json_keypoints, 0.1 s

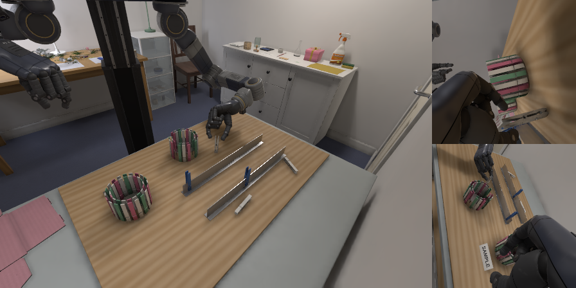R 404 -168 250, 0 0 -100, 36 93 0, 14, tips 15 26 124, 15 68 125, 7 44 74, -10 41 66, -21 39 59. L 446 239 75, 71 -48 -51, 53 85 -6, 17, tips 15 -25 125, 15 -69 125, 6 -43 71, -9 -40 65, -21 -39 59. Base. Camera 942 -14 473, -70 36 -61, 42 90 4
{"right": {"points": [403.7, -169.0, 369.6, 397.4, -184.5, 249.6, 410.0, -152.4, 249.7], "thumb": [14.5, 26.2, 124.1], "index": [15.2, 67.6, 125.3], "middle": [6.5, 43.7, 73.8], "ring": [-9.9, 40.7, 65.7], "little": [-21.2, 39.2, 59.5]}, "left": {"points": [360.3, 296.9, 136.2, 455.6, 255.0, 73.8, 436.2, 223.8, 75.9], "thumb": [14.9, -24.5, 124.7], "index": [15.2, -69.2, 125.3], "middle": [6.1, -43.5, 71.2], "ring": [-9.5, -39.6, 64.8], "little": [-21.0, -38.9, 59.3]}, "base": [0.0, 0.0, 0.000]}

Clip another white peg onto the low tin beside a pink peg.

{"right": {"points": [403.7, -169.2, 369.6, 397.4, -184.7, 249.6, 410.0, -152.4, 249.7], "thumb": [14.7, 26.7, 123.8], "index": [14.4, 67.8, 125.0], "middle": [6.5, 43.8, 74.0], "ring": [-9.9, 40.9, 65.0], "little": [-20.8, 39.2, 59.2]}, "left": {"points": [355.1, 300.9, 162.6, 450.5, 259.0, 100.2, 431.0, 227.6, 102.5], "thumb": [14.7, -24.7, 124.7], "index": [15.3, -69.7, 125.2], "middle": [6.5, -43.6, 72.5], "ring": [-9.5, -40.6, 65.8], "little": [-20.7, -38.9, 59.4]}}
